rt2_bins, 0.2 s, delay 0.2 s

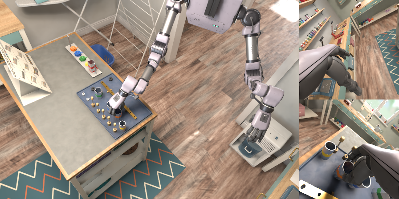R 690 -303 78, 0 0 -100, 91 -42 0, 40, tips 14 20 124, 23 74 125, 5 75 125, -11 40 61, -27 38 55. L 592 425 293, 0 0 -100, -100 0 0, 96, tips 15 12 123, 26 -105 124, 5 -106 125, -16 -106 122, -40 -102 103. Base. Camera 1330 79 1292, -55 -16 -82, -40 91 9

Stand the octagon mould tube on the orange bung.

0 128 128 139 128 128 128 189 128 128 128 128 128 128 128 128 128 128 129 127 128 129 127 128 128 128 128 128 128 0 128 128 128 128 128 128 128 128 128 128 128 128 128 128 128 128 128 128
